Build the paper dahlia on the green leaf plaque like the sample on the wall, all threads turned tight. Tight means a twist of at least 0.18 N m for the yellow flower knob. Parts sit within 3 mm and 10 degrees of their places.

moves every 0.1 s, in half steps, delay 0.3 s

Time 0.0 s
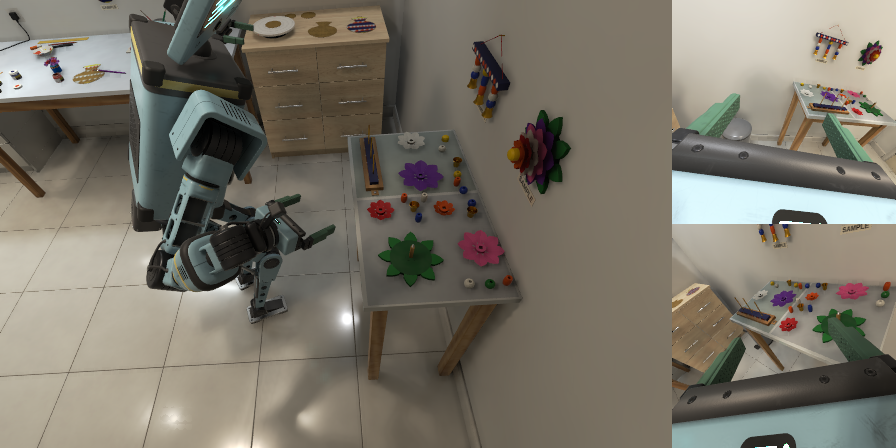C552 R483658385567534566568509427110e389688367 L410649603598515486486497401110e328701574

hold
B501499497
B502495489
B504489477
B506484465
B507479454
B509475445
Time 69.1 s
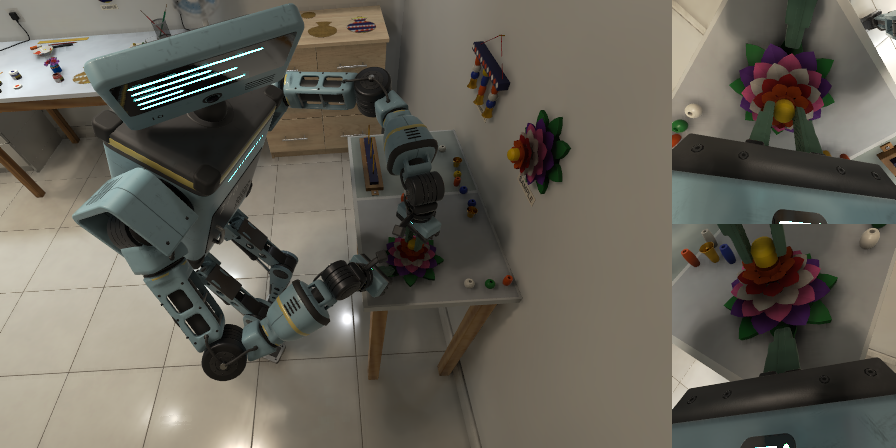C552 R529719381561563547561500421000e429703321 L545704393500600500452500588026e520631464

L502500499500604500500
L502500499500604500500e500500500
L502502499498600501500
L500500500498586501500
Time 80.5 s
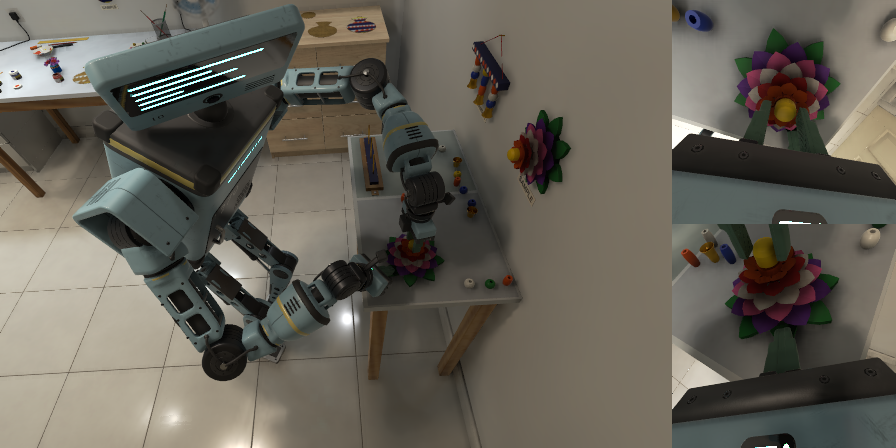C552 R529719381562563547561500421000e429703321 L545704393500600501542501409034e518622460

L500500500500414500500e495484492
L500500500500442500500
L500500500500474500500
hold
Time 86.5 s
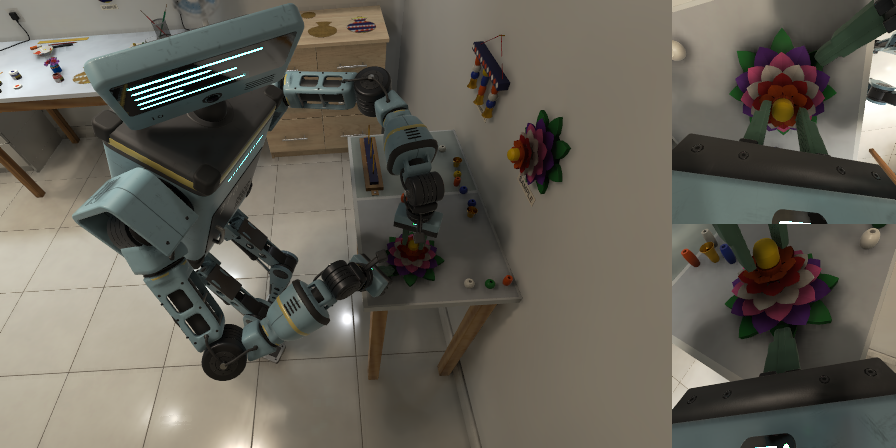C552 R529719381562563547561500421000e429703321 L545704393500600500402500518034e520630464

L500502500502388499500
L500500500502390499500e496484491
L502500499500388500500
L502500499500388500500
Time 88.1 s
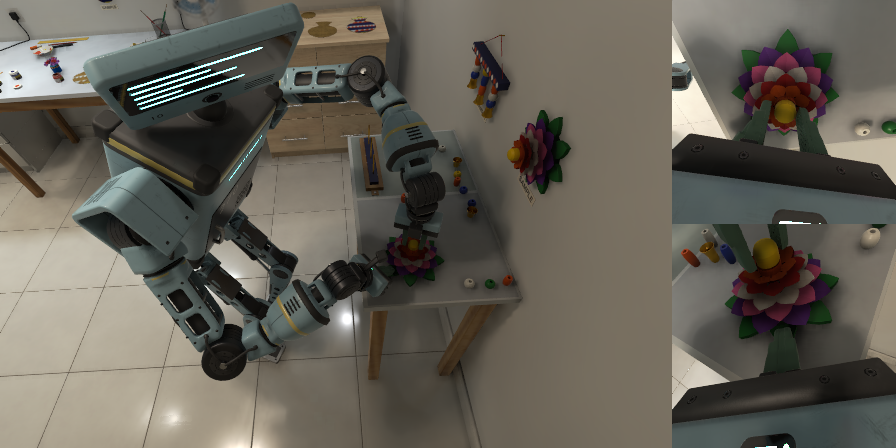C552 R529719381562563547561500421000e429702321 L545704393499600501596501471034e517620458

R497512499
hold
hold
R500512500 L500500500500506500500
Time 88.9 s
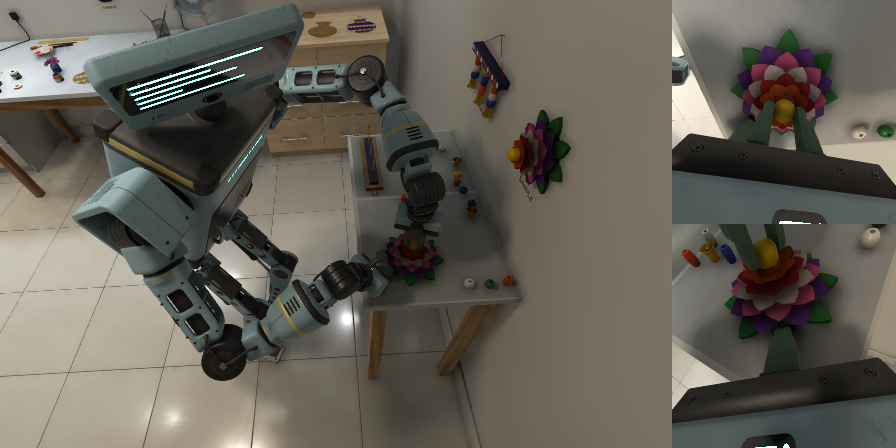C552 R529719381562563547561500421000e429702322 L545704393500600501593500463026e517620459

L500500500498610501500
L502500499498612501500e504510509
L502500499498614501500
L500500500500612500500
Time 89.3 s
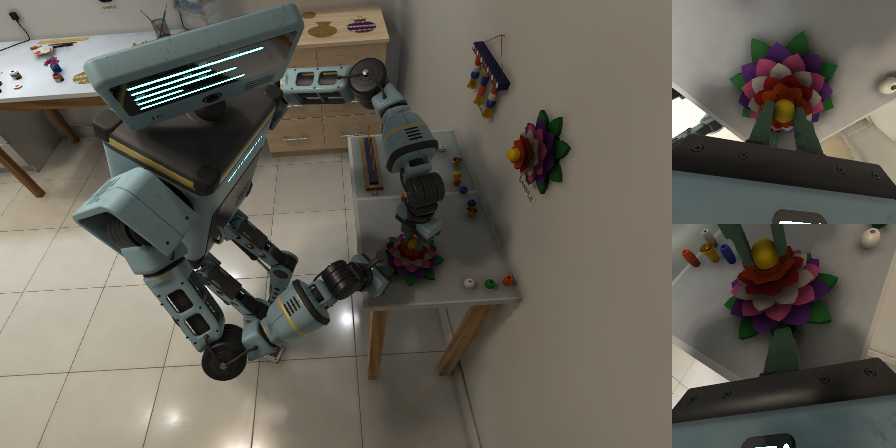C552 R529719381562563547561500421000e429702322 L545704393500600501547501412026e518623460

L500500500498612501500
L502500499498612501500
L501500497498612501500
L500500500499614503500e502510503
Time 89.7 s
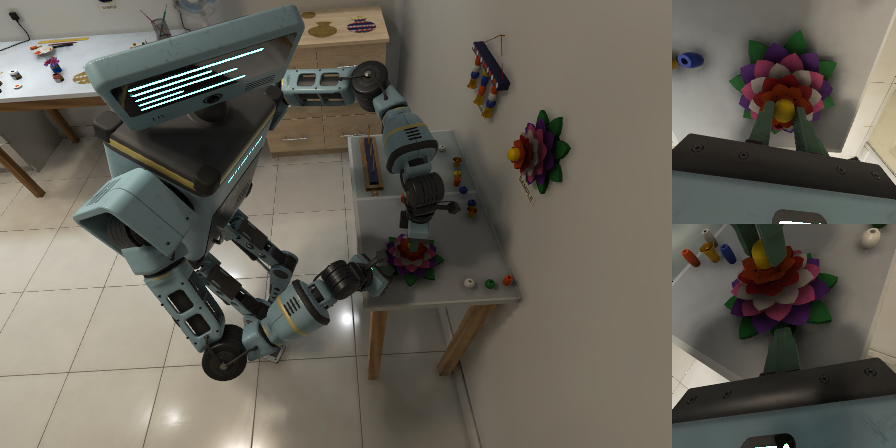C552 R529719381562563547561500421000e429703321 L545704393500600501466501406026e519626462

L500500500499614503500
L500500500498612501500
L500500500498612501500
L500500500501612502500
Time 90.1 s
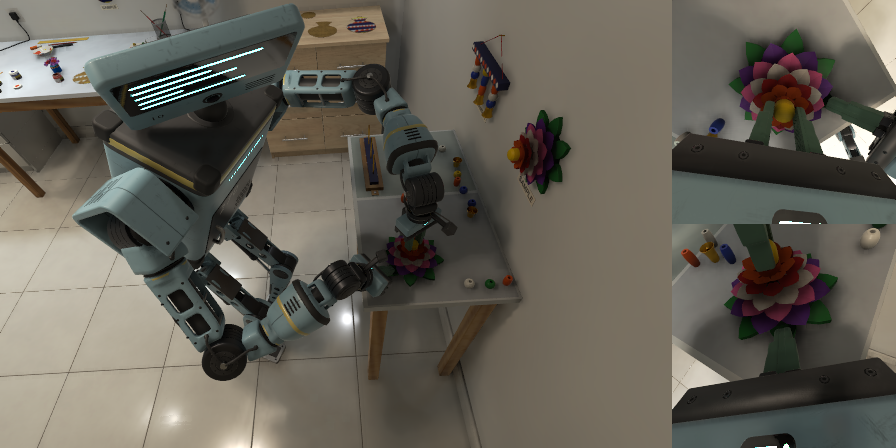C552 R529719381562563547561500421000e429702321 L545704393500600501408501462026e519628463

L502500499501612502500e500506500
L502500499499612503500
L500500500500614500500
L500500500500612500500
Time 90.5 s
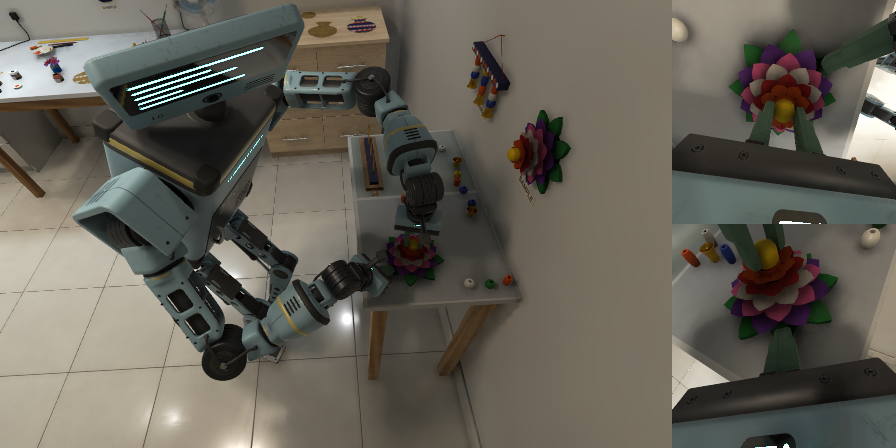C552 R529719381562563547561500421000e429702322 L545704393500600500409500542026e520630464

L502500499501612502500
L502500499501612502500
L502500499498612501500e501502502
L500500500498612501500
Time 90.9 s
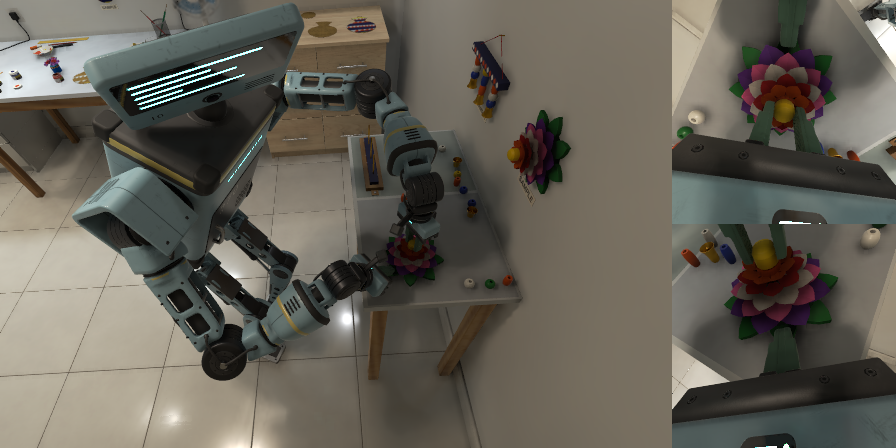C552 R529719381562563547561500421000e429702322 L545704393499600500470499595026e520633464

L499500498500614500500
L500500500500610500500
L500500500498594501500
L500500500499574503500
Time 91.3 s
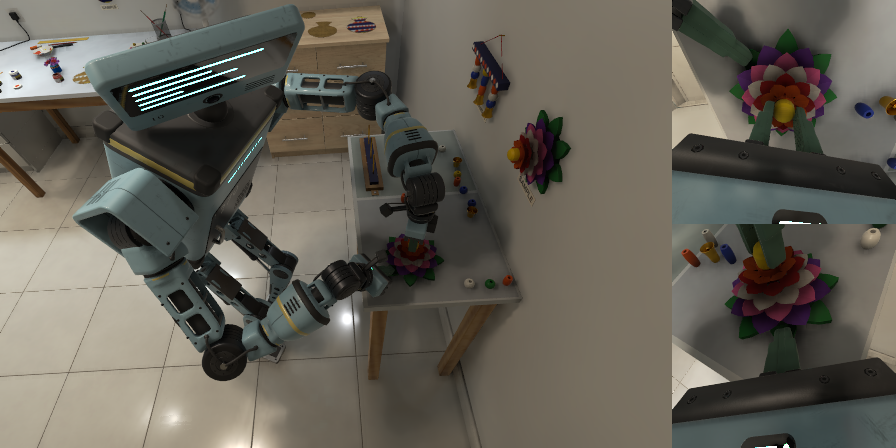C552 R529719381562563547561500421000e429703321 L545704393500600501550499587026e520634464

L499500498501542502500
hold
hold
L500500500498500501510
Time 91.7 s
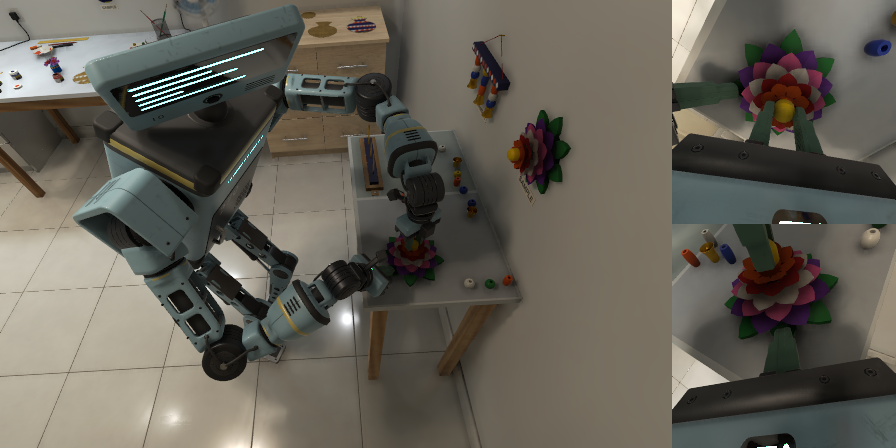C552 R529719381562563547561500421000e429703321 L545704393500600501587500549026e520635464

L500500500498500501508
hold
hold
L502500499500494500500
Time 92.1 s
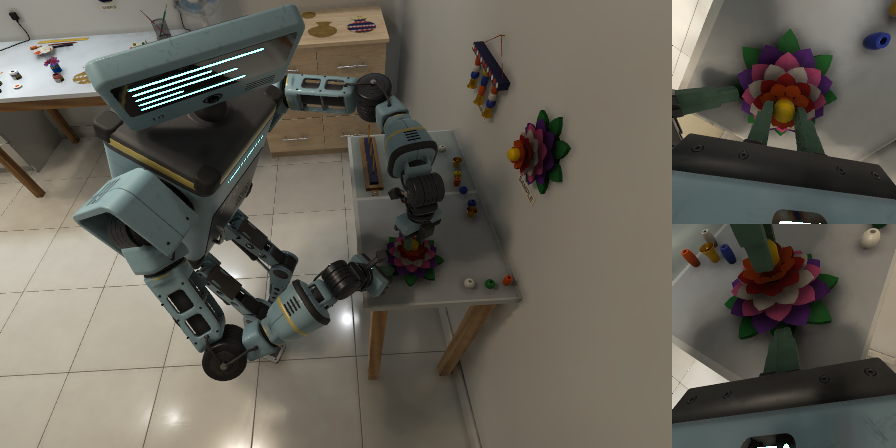C552 R529719381562563547561500421000e429703321 L545704393500600500588500548036e520635465

L502500499500470500500
L502500499500440500500e499492498
L500502500500414500500
L500500500500398500500
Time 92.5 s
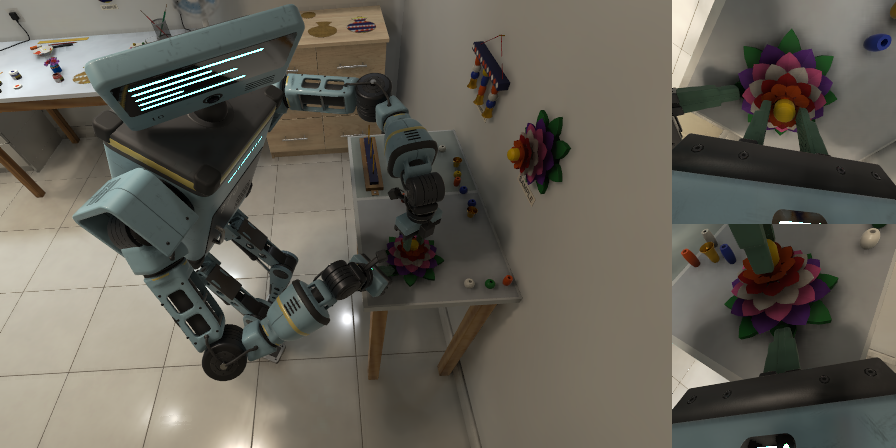C552 R529719381562563547561500421000e429703321 L545704393499600500583500556034e520635465

L500502500500390500500
L503500501500388500500
L503500501500386500500e500488496
L502500499502386499500
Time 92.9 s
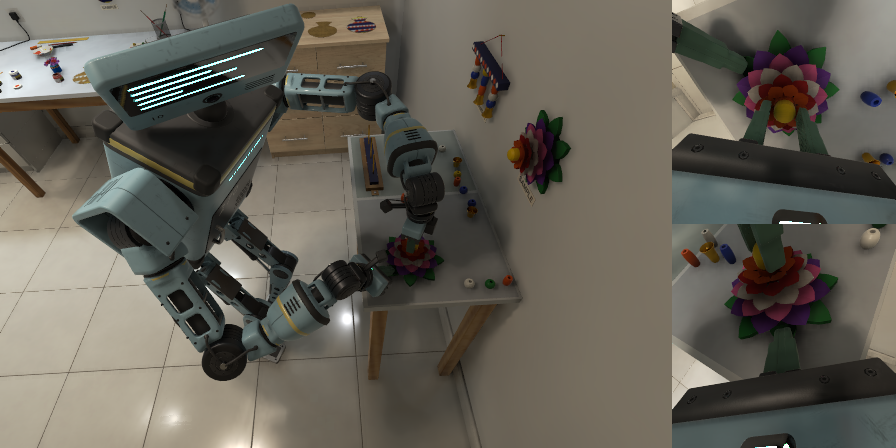C552 R529719381562563547561500421000e429703321 L545704393499600500527500596034e520634464

L500502500502388499500
L500502500500388500500
L500500500499388498500
L502500499499388498500e499488498
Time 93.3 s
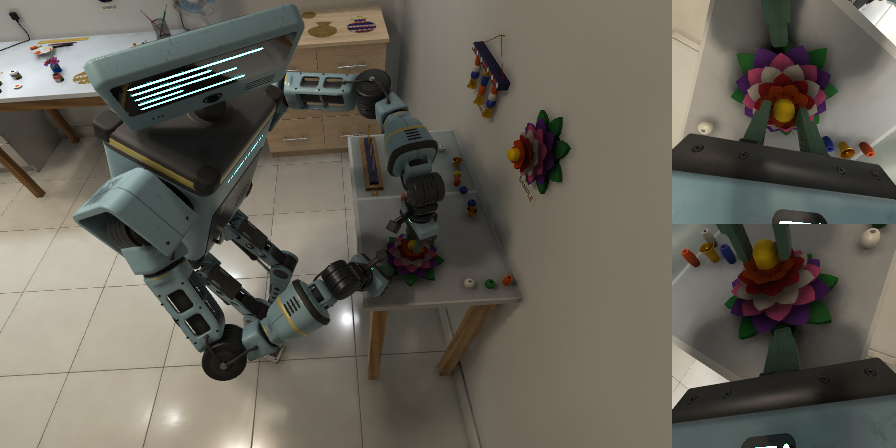C552 R529719381562563547561500421000e429703321 L545704393500600501447499585034e520632464

L502500499500388500500
L502500499500388500500
L500502500500388500500
L500502500500388500500e497484495
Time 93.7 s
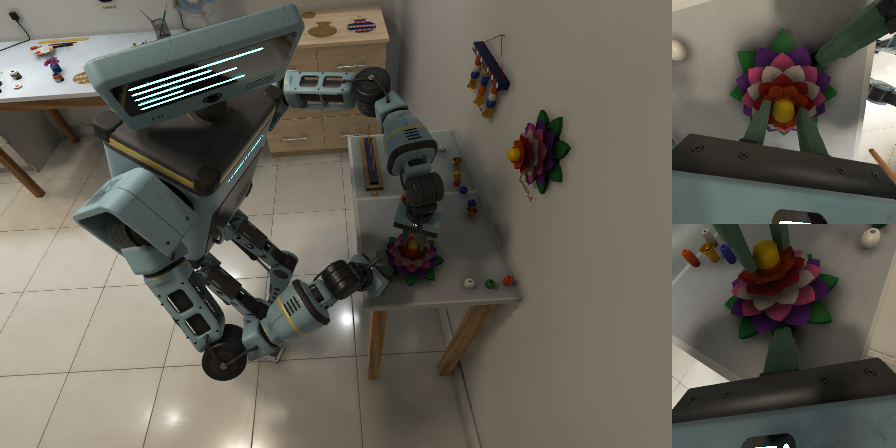C552 R529719381562563547561500421000e429703321 L545704393500600500402500518034e519630463

L500500500502388499500
L502500499502388499500
L500502500500388500500
L501500502499388498500
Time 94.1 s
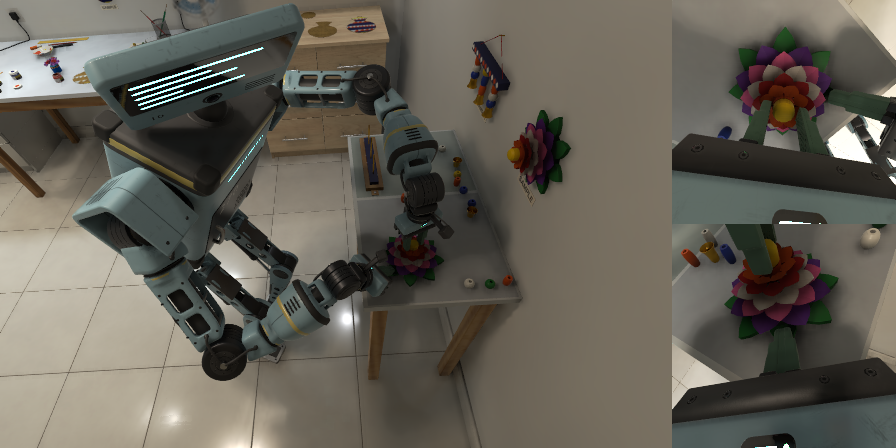C552 R529719381562563547561500421000e429703321 L545704393500600501421500439034e519627462

L501500502502388499500
L500502500500388500500
L502502499500388500500e495482492
L500500500502388499500
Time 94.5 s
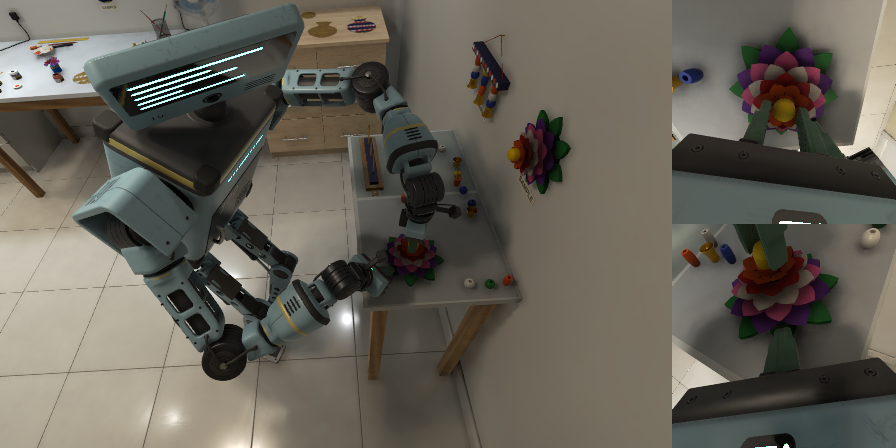C552 R529719381562563547561500421000e429703321 L545704393500600501481501402034e519626462

L502500499502388499500
L500502500500390500500
L500500500500406500500
L500500500500428500500
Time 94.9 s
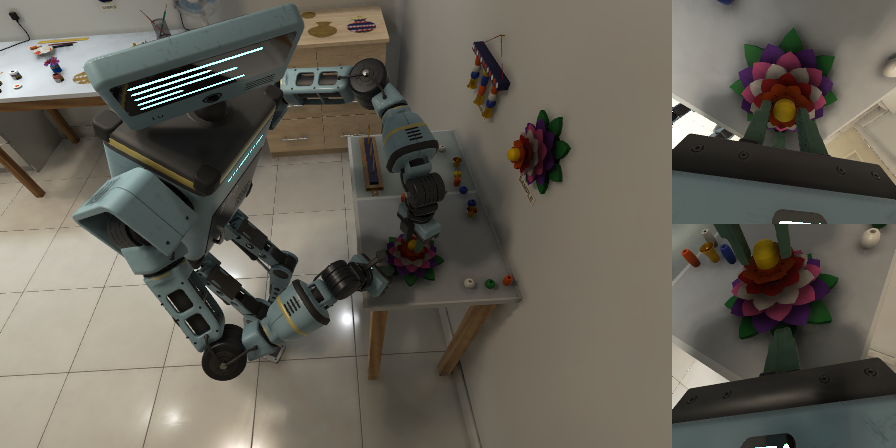C552 R529719381562563547561500421000e429703321 L545704393500600501559501419034e518623460

L502500499500458500500
hold
hold
L500502500500500500486
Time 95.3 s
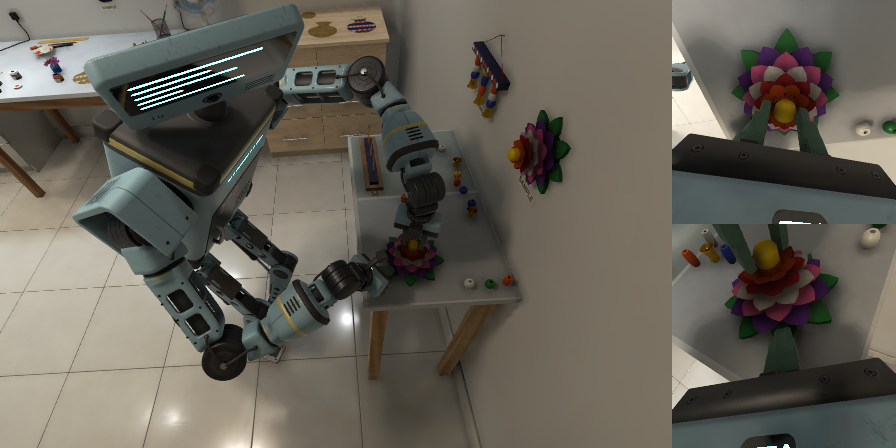C552 R529719381562563547561500421000e429703321 L545704393499600501596501471034e517620459

hold
hold
L500500500
hold
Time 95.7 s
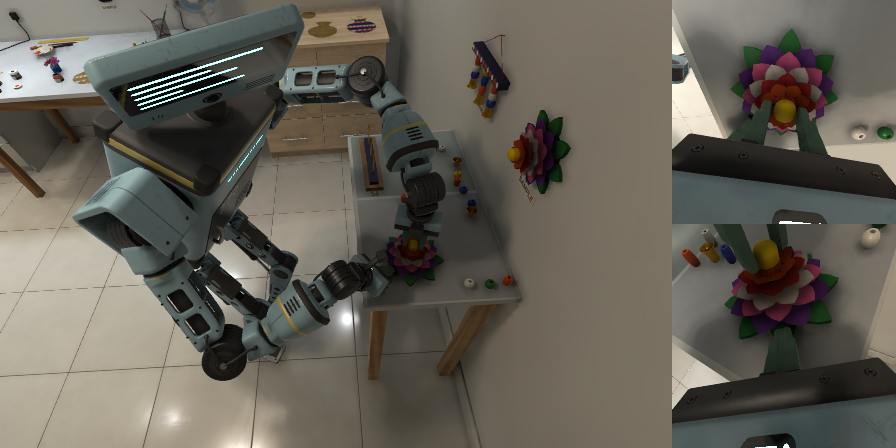C552 R529719381562563547561500421000e429703321 L545704393499600500596501472027e517620459

L500500500500500500492
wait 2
L500500500500530500500
L500500500500564500500
L500500500500590500500
L500500500500602500500
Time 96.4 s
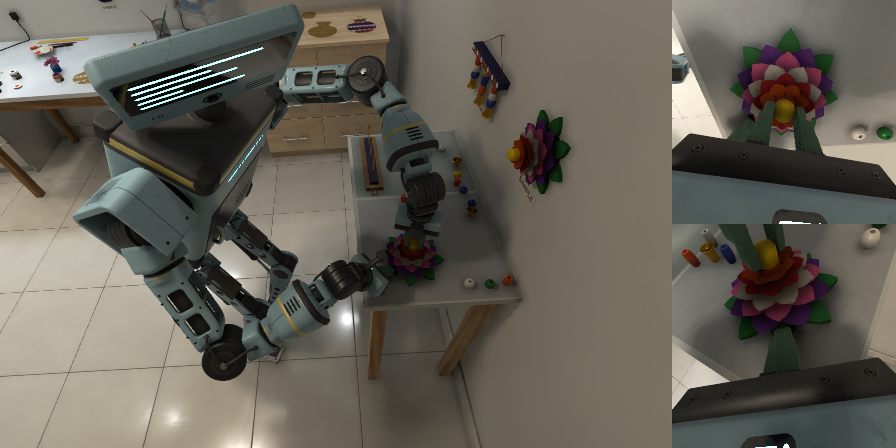C552 R529719381562563547561500421000e429703321 L545704393499600501594501465026e517620459

L502500499498610501500
L502500499498612501500
L502500499498612501500
L502500499498612501500e502506503
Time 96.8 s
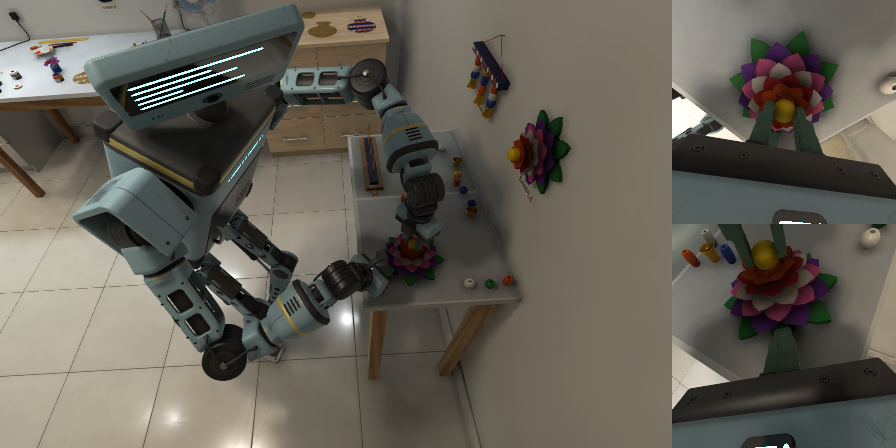C552 R529719381562563547561500421000e429703321 L545704393500600501546501411026e518624460

L502500499498612501500
L501500497498610501500
L501500497498612501500
L501500497498612501500
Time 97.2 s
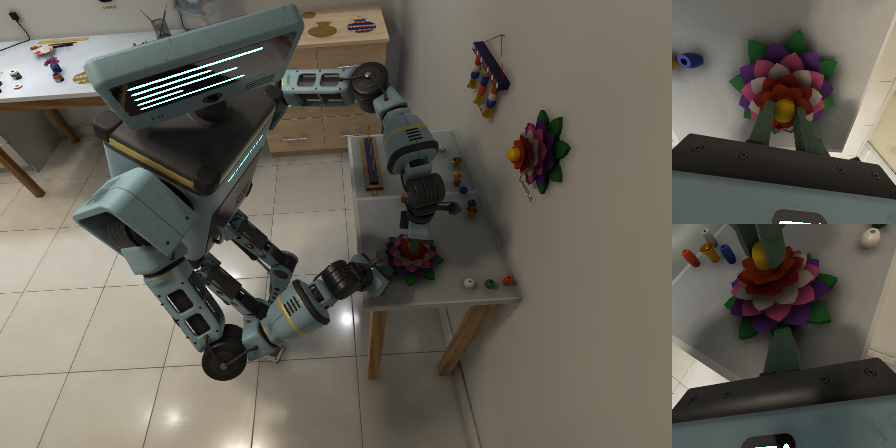C552 R529719381562563547561500421000e429702321 L545704393500600502466501406026e518626461

L502500499497614502500
L500500500497612502500
L500500500499612503500
L499500498501612502500e499502503
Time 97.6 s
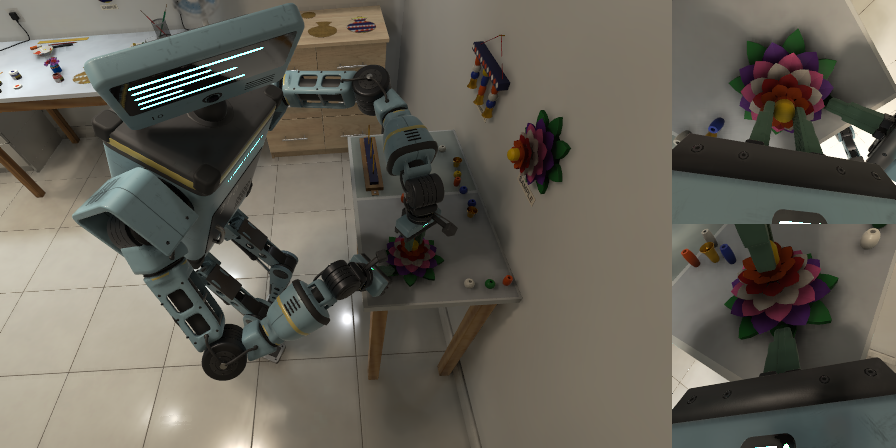C552 R529719381562563547561500421000e429703322 L545704393501600501412501452026e519628462

L499500498499610503500
L499500498499610503500
L500500500499594503500
L500500500501574502500
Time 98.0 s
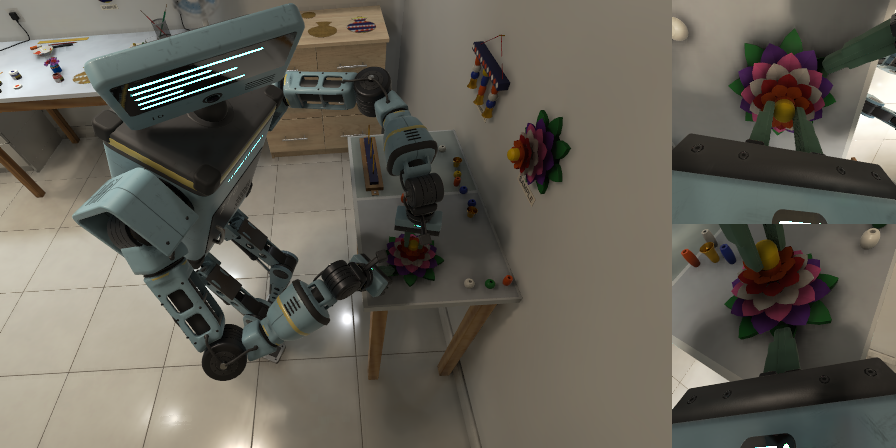C552 R529719381562563547561500421000e429703321 L545704393501600500409500541026e520630463

L500500500500554500500
L500500500500538500500
L500500500501532502500
L500500500501530502500
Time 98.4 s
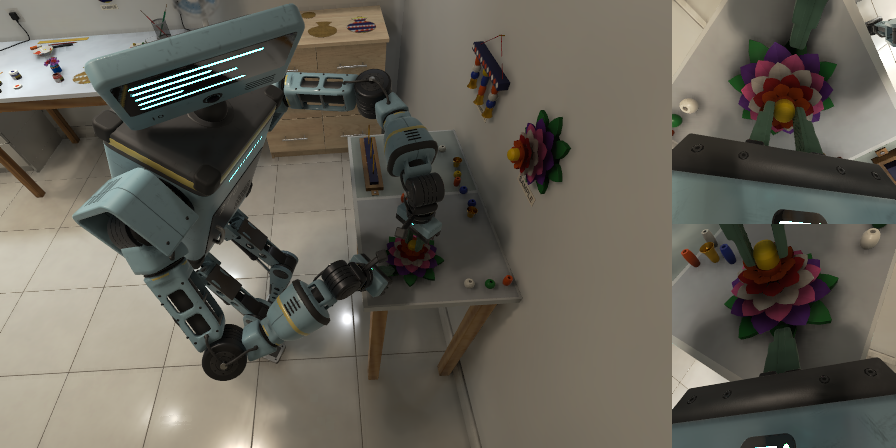C552 R529719381562563547561500421000e429703321 L545704393500600500446500584026e520632464

L500500500500530500500
L500500500500530500500
L500500500501530502500
L500500500501532502500
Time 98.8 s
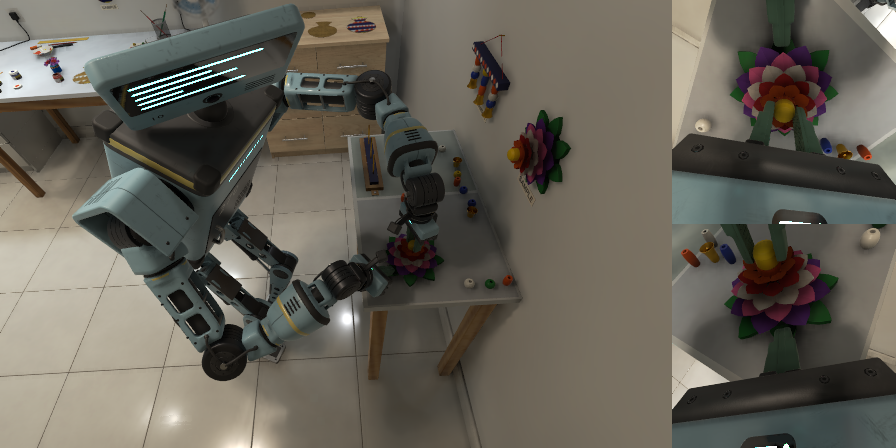C552 R529719381562563547561500421000e429703321 L545705393500600500466500594026e520633464

L500500500500532500500
L498500501500530500500
L498500501501532502500
L498500501501532502500
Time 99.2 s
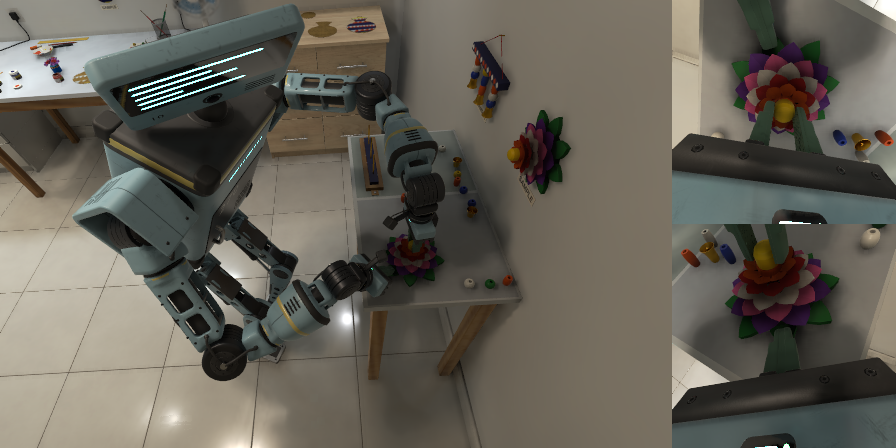C552 R529719381562563547561500421000e429703321 L545705393500600500488500599026e520633464

L500500500500532500500
L500500500500530500500
L501500502500520500500
hold
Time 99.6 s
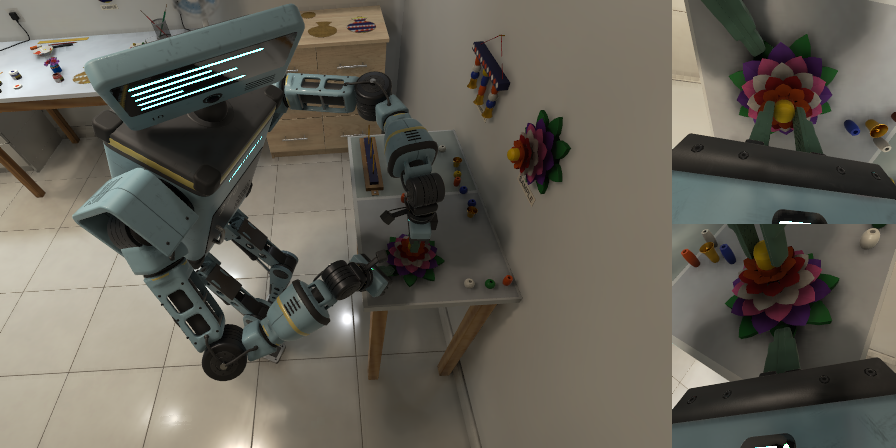C552 R529719381562563547561500421000e429703321 L545705393500600500507500600026e520634464

hold
L500500500500500500500
hold
hold
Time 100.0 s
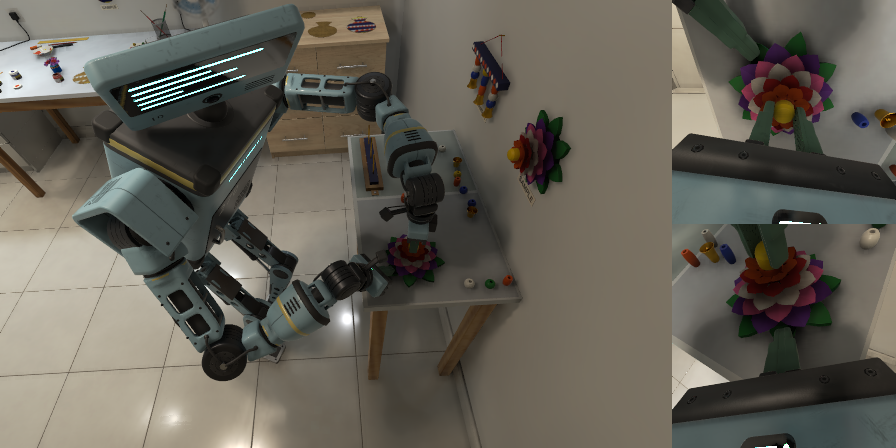C552 R529719381562563547561500421000e429703321 L545705393500600500518500598026e520634464

hold
hold
hold
hold
hold
L500500500500500500516
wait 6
R499502498 L503492501500502500500
R495488496499498503519 L502476503501502502500
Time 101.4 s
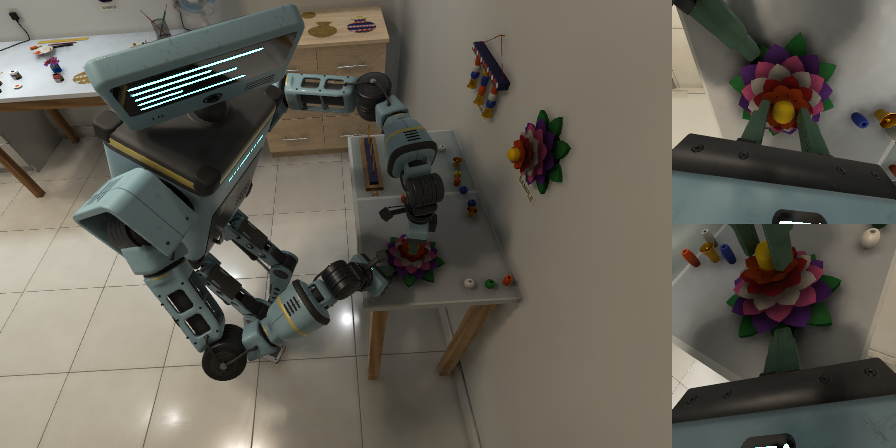C552 R529719381562563547561500421000e429703321 L545704393500600500518500598042e520634464

R486470490 L500456507
R476456482498500501540 L495440515502500499509
R468456476498500501540 L491438534
R465460472500500500540 L486444556500500500506
